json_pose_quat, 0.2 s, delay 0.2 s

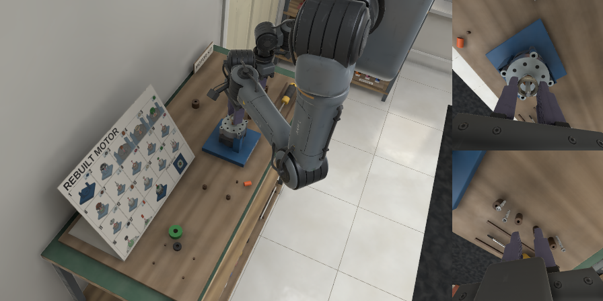R 285 -207 103, 0 0 -100, 77 -64 0, 22. L 279 0 150, 0 0 -100, 76 -65 0, 31. Base. Camera -37 849 1087, 23 -59 -78, -90 -44 6
{"right": {"position": [0.285, -0.207, 0.103], "rotation": [0.000, 0.904, 0.427, 0.002], "gripper": 0.022}, "left": {"position": [0.279, 0.000, 0.150], "rotation": [0.001, 0.910, 0.415, -0.002], "gripper": 0.031}, "base": [0.000, 0.000, 0.000]}

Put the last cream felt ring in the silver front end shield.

{"left": {"position": [0.279, 0.000, 0.134], "gripper": 0.027}}
